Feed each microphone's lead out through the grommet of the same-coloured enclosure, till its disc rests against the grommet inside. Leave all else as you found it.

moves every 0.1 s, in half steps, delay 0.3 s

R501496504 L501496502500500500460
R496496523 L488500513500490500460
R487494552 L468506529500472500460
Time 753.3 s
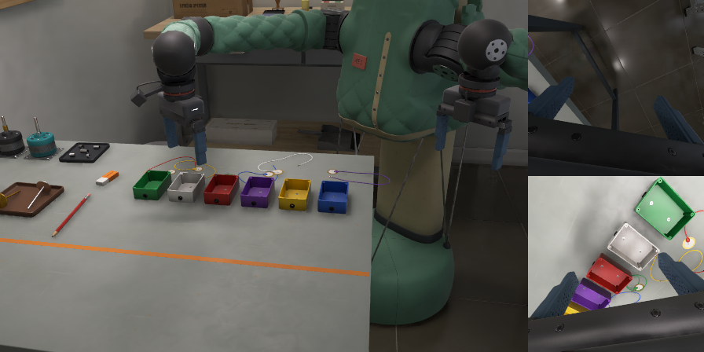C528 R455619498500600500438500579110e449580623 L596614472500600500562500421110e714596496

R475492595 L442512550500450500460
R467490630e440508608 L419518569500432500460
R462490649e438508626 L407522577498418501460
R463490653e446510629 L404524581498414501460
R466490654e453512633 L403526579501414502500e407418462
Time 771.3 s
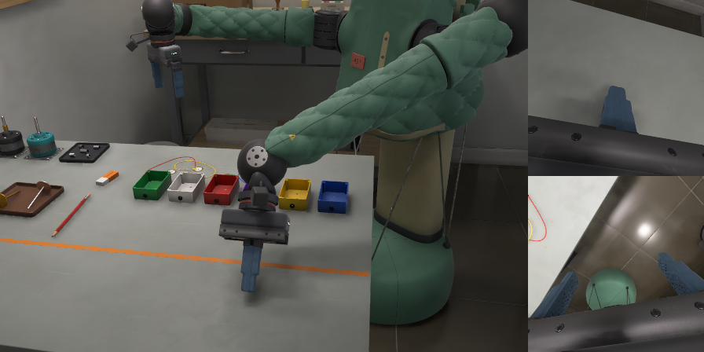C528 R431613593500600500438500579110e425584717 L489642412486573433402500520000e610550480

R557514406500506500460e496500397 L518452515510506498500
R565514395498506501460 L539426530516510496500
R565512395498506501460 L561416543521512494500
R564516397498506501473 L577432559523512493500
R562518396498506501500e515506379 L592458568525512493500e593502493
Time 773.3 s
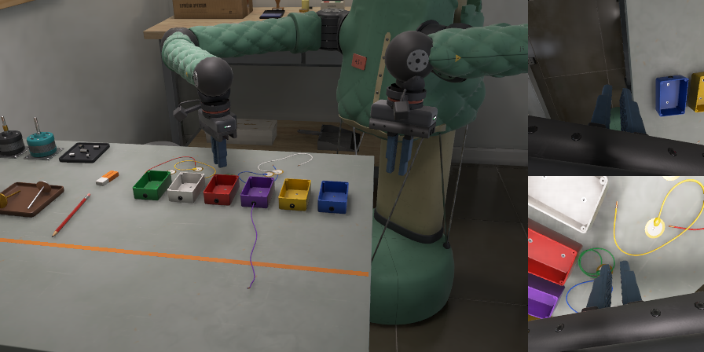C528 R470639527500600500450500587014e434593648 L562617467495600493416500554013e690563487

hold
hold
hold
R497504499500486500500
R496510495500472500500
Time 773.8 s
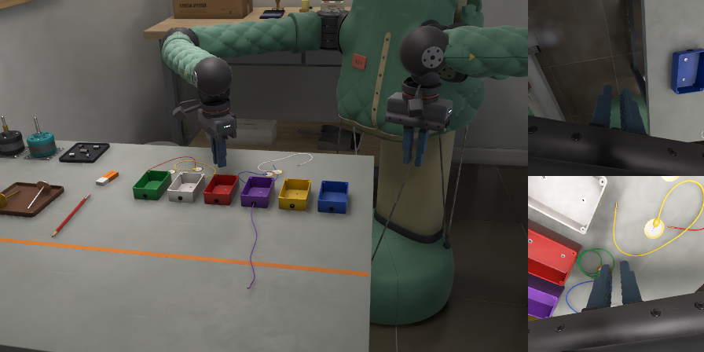C528 R469639527500600500450500587014e434593648 L570617473500600500417500556013e696568488

R495518491499464498500
R493520492499464498500
R494522496500474500500
R498520501e504510492
R501512502498496501500
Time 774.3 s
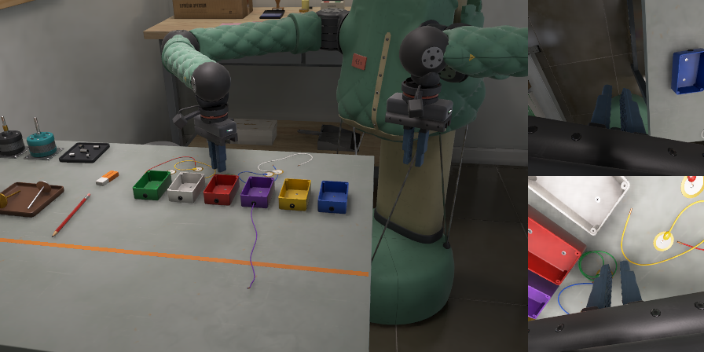C528 R468643525500600500433500574014e434594647 L570617473500600500417500556013e696568488

hold
hold
hold
hold
R501500502500500500487
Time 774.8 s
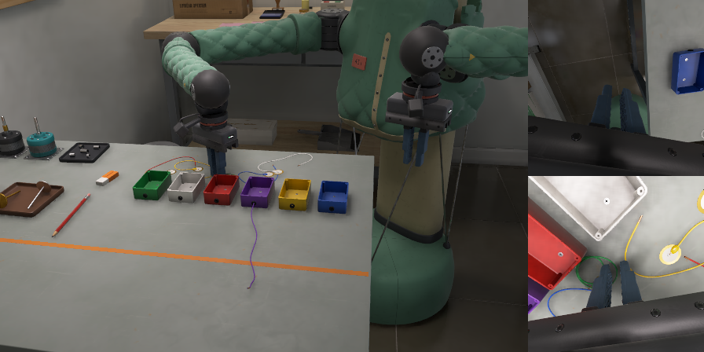C528 R468646525500600499427500568014e434596647 L570617473500600500417500556013e696568488

hold
hold
hold
R500498506500504500500
R506490517500514500500
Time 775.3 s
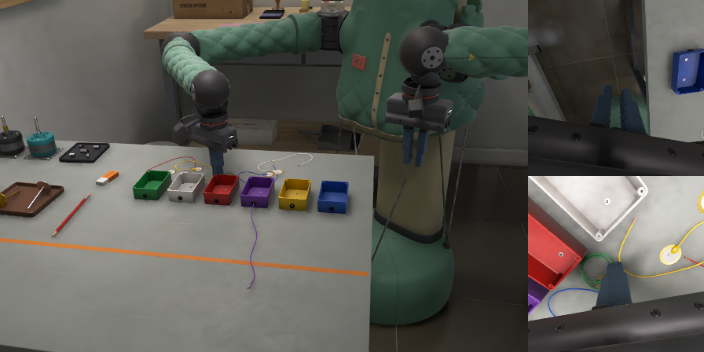C528 R468646525500600499427500568000e435596647 L570617473500600500417500556013e696568488

R512482532500526500500
R519476551500542500500
R524478566500552500500
R528484575499558498500e483500547
R529490577499562498500e484500549
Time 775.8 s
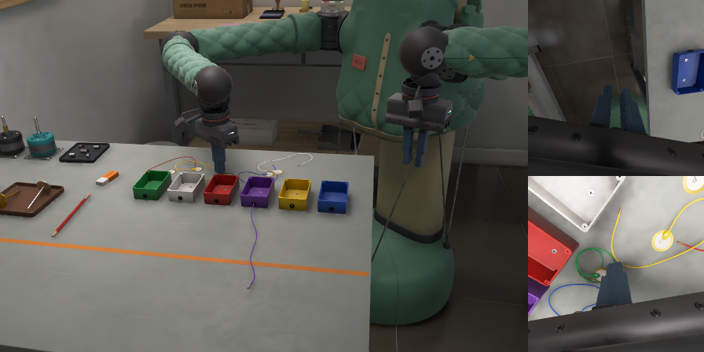C528 R469644529500600500437500578000e434595650 L570617473500600500417500556013e696568488

R521496573500560500500e485506546
R508500572502560499500e487508550 Le490498495
R487500569501560497500e486508554
R469504565499560498500e486510561
R453504558500560500500e488508560
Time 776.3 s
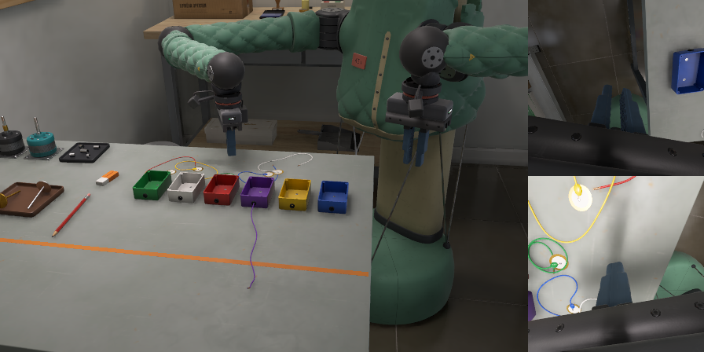C528 R476642548499600499486501599000e429594664 L570617473500600500417500556013e696568488

R442506550502560499500e490508553
R433506538502560499500e493508545
R432508530500556500500e495508538
R437506521500550500500
R447504518500542500500
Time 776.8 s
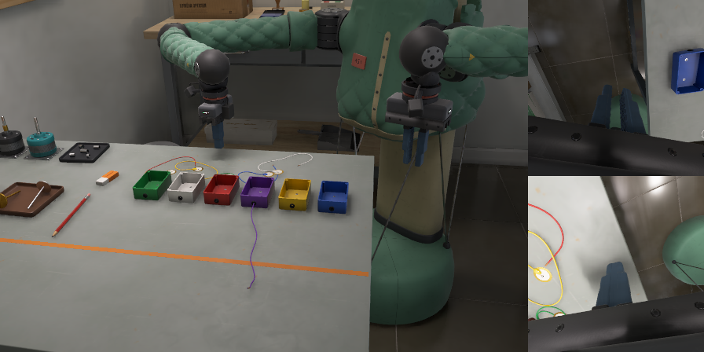C528 R464644563500600500541500591000e425595681 L570617473500600500417500556013e696568488

R463502514500530500500
R474502510500520500500
R489500504
hold
hold
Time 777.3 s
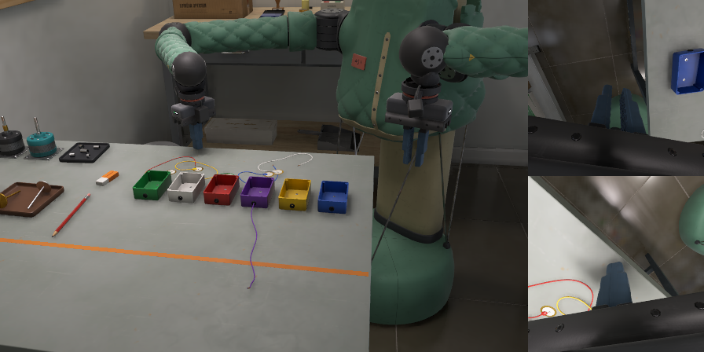C528 R450646567501600500572500569000e424596690 L570617473500600500417500556013e696569488

hold
R506476493500502500512
R513458478500504500500
R530452448498506501500
R546460423498508501500e513480403
R555476407500508500500e519484386
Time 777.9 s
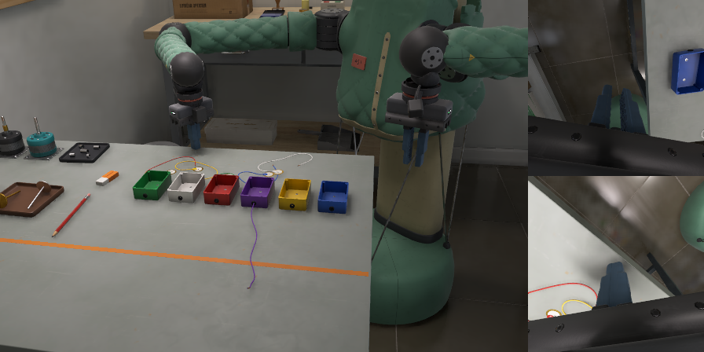C528 R450644567501600500574500567000e424596690 L570617473500600500417500556013e696569488

R555488403500508500500e526494380
R557498402500508500500e530504384
R556498404498506501500e533502389
R547504421498506501500e533506405
R538508435498506501500
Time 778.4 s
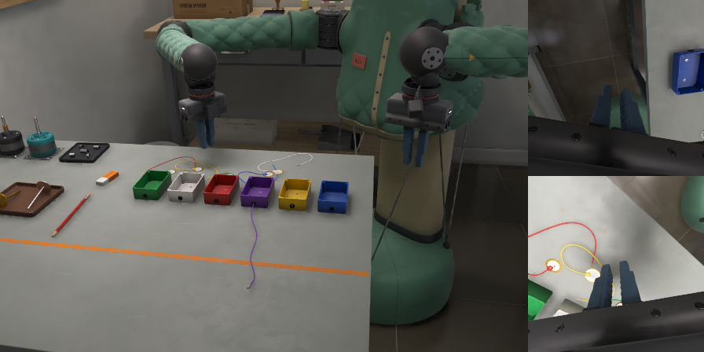C528 R461637546500600500578500562012e428591668 L570617473500600500417500556013e696568488

R525514459 L500494504
R513516478498502501500
R504508492
hold
hold
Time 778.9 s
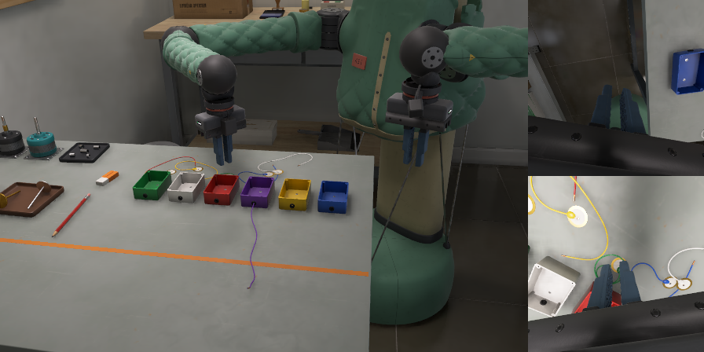C528 R473639526500600500581500558012e435592647 L570617473500600500417500556013e696568488

R501498502
R501498502
hold
L501496504
R499498503
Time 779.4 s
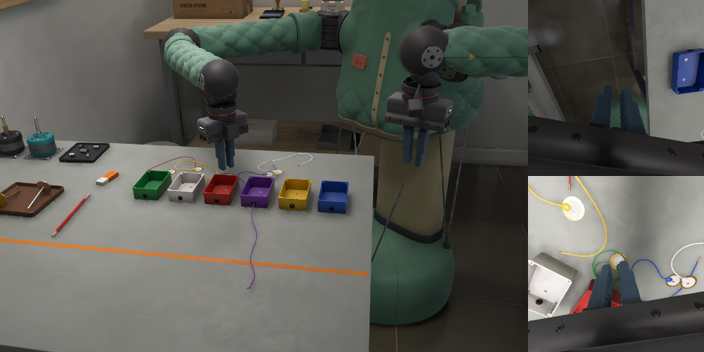C528 R473641525500600499582501558012e435593646 L570617473500600500417500556013e696568488

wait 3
R506510498
R509522495
R509524495
R504518499
R501508502
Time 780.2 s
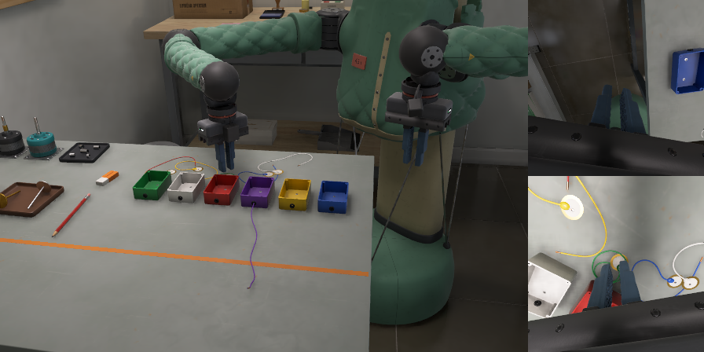C528 R474642524500600499582501558012e435593645 L570616473500600500417500556013e696568488

R500500504500500500500
hold
R501498502
hold
hold
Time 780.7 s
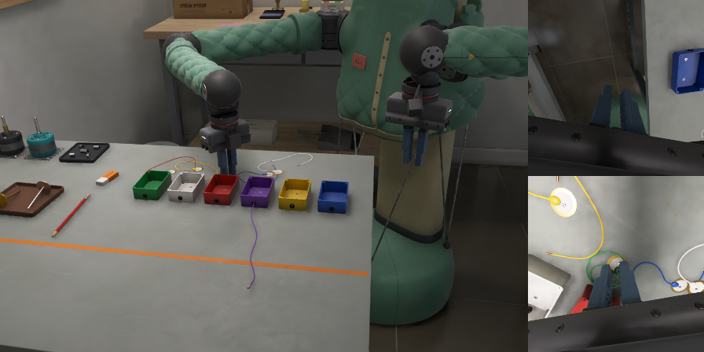C528 R474646523500600500582500558012e436596644 L570616473500600500417500556013e696568488

hold
R501498502500500500488
hold
hold
hold
hold
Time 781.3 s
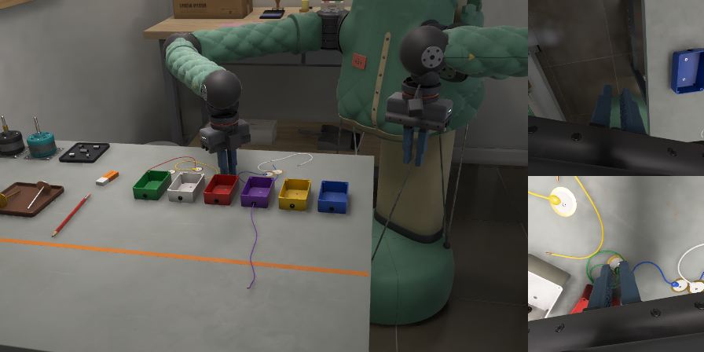C528 R474646523500600500582500558012e436596644 L570616473500600500417500556013e696568488

hold
R496490501
R490476497
R489454498e505478490 Le490492497
R496430506e503466497
R503412520e501460502
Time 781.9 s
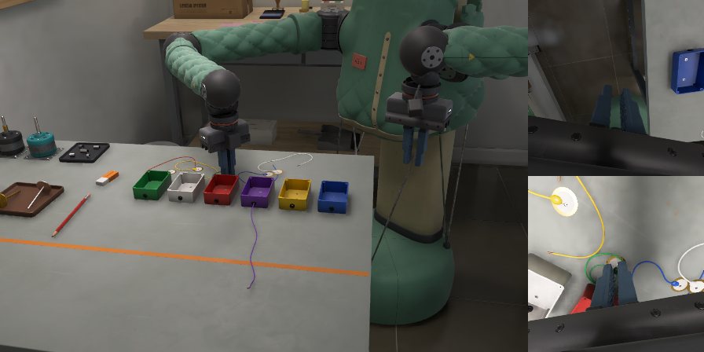C528 R474645523500600500582500558007e436596644 L570617473500600500417500556013e696568488

R506406534e497462514
R506408540e497462514
R507418542e497468514 L501498502
R503446526
R502482512
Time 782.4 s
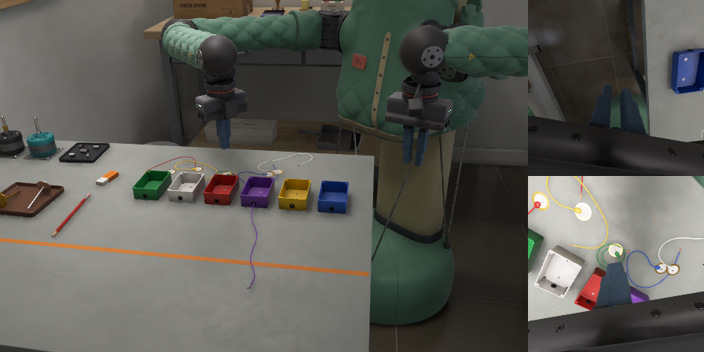C528 R473626527500600499582501558000e435586647 L570617473500600500417500556013e696568488

hold
hold
hold
R501506502500482500500 L501496504
R497520499500462500500
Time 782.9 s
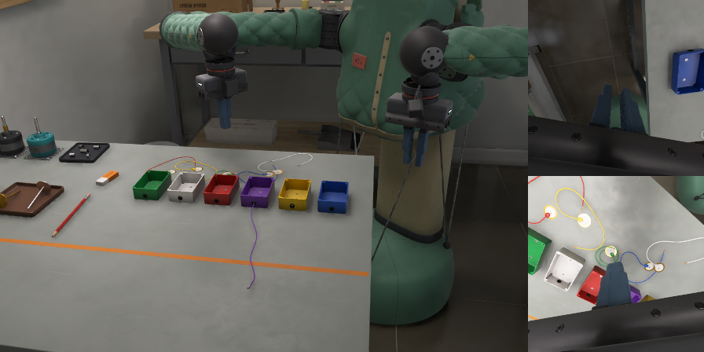C528 R474617531500600500582500558000e434581650 L570617473500600500417500556013e696568488

R496534495500444500500
R495542493500430500500
R495544493500424500500e503532486
R495546493500420500500e503530490
R495546493498420501500e503530490
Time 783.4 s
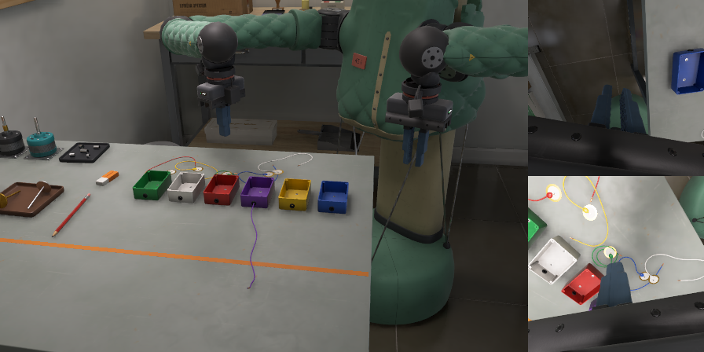C528 R473623530500600500560500580000e434584649 L570617473500600500417500556013e696568488

R495544493498422501500
R493540494500426500500
R496540495500438500500
R497536497500456500500
R497534499500476500500
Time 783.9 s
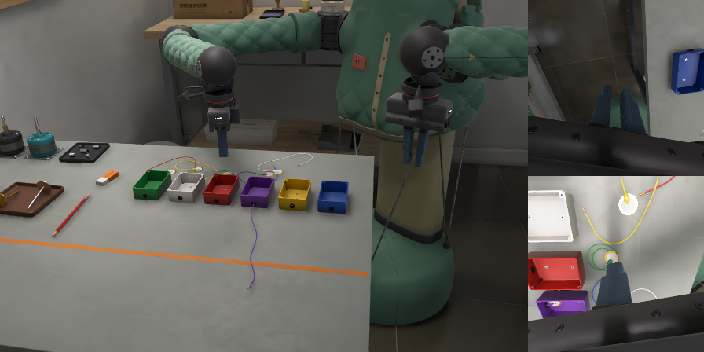C528 R472636527500600500486500599000e434592648 L570617473500600500417500556013e696568488

R499528503
R501518502e504508492
R501508502e504504492
hold
hold
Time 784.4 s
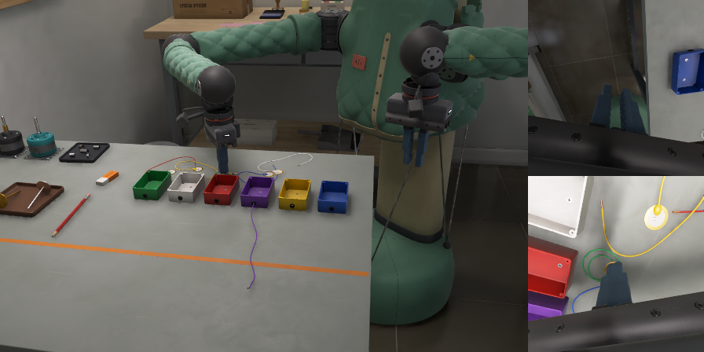C528 R471645527500600500465500594000e434597648 L570617473500600500417500556013e696568488

hold
hold
R501484502500510500500
R504474500500526500500
R507476497500548500500
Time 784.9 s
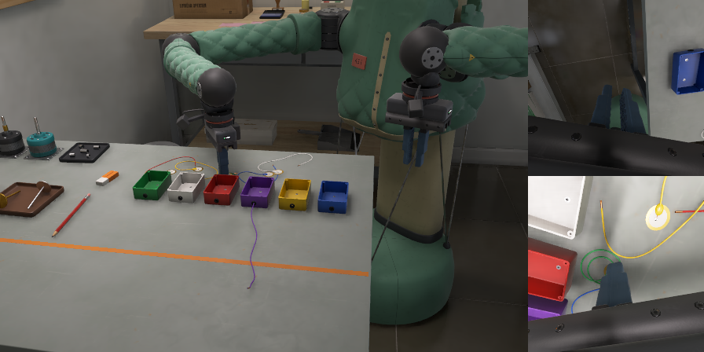C528 R471646527500600500466500594000e434597648 L570617473500600500417500556013e696568488

R507488497500566500500
R507494495500574500500e506500483
R509496495500578500500
R511494494498578501500
R511494496498578501500
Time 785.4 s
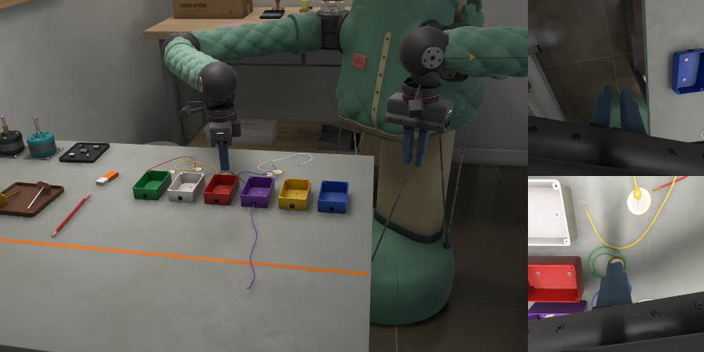C528 R473642526500600500504500600000e435596646 L570617473500600500417500556013e696568488

R509494497500570500500e506502483
R506494498500560500500e507500485
R504494499500544500500
R504496500500528500500
R503498501500514500500
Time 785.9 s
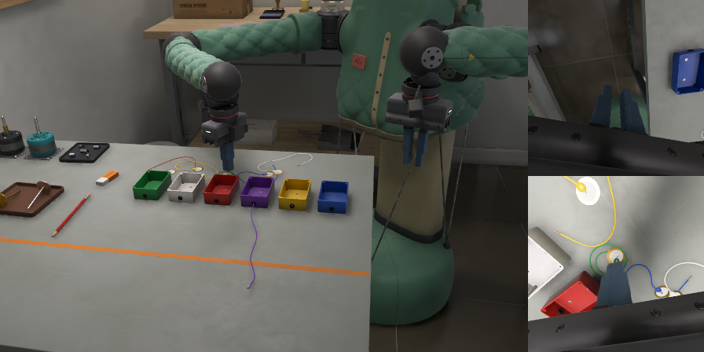C528 R475641524500600500566500575000e436595644 L570617473500600500417500556013e696568488

hold
hold
hold
R504506494500504500512
R508518486500506500500
R508522488500506500500
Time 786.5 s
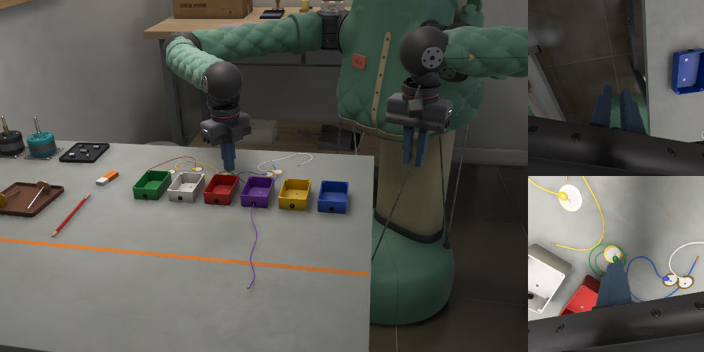C528 R475641523500600500578500562000e436595643 L570617473500600500417500556013e696568488

R503518497
R501508502
R501500502
hold
hold
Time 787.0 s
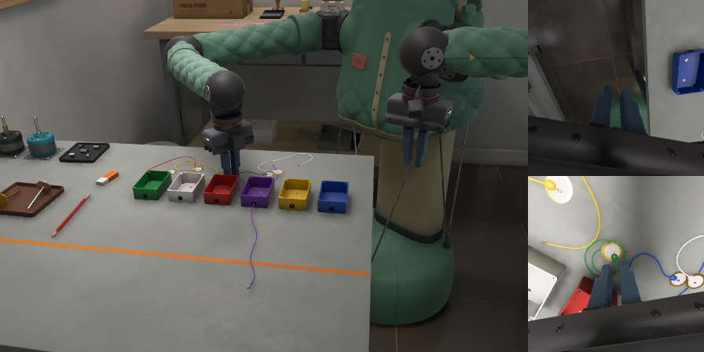C528 R476646521500600500581500559012e437598641 L570617473500600500417500556013e696568488

hold
hold
R501498502498500501494
R501498502498500501494
R501498504500500500494
R501498502500500500495
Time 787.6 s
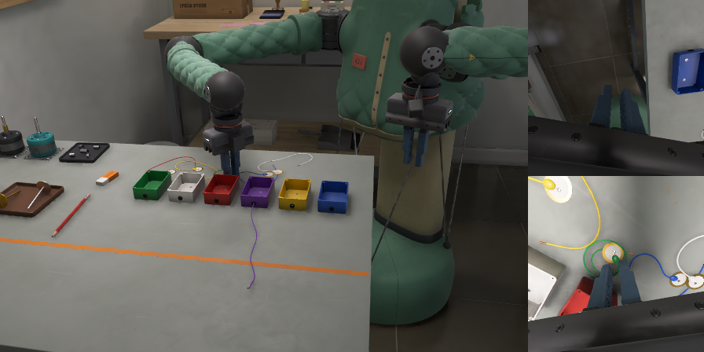C528 R476646521500600500581500559012e437598641 L570617473500600500417500556013e696568488

hold
hold
R500496504500494500500
R499496503500480500500
R499494503500464500500e505496490
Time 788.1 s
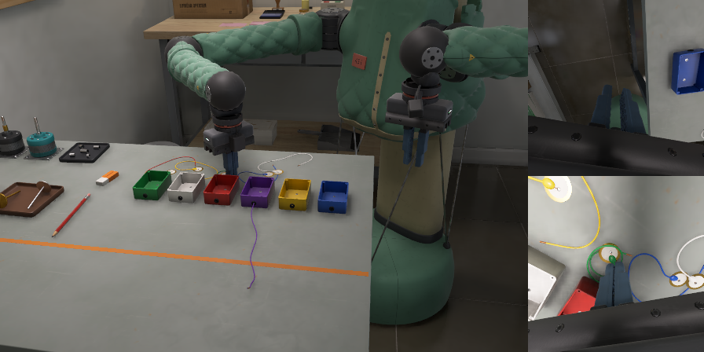C528 R477646521500600500581500559000e437598641 L570617473500600500417500556013e696568488

R500494500500444500500
R499486503500438500500
R496474508500444500500
R495454515500460500500
R497436520
